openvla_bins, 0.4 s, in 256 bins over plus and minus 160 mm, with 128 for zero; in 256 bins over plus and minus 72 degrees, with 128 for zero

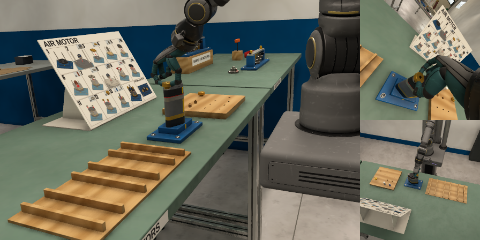R -34 -86 886, 5 96 29, -78 -15 61, 10, tips 9 23 91, 16 55 92, 6 38 53. Base. Camera 306, -5 -96 -29

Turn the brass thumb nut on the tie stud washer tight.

128 128 128 128 128 128 44 121 114 133 126 142 134 128 128 128 128 128 128
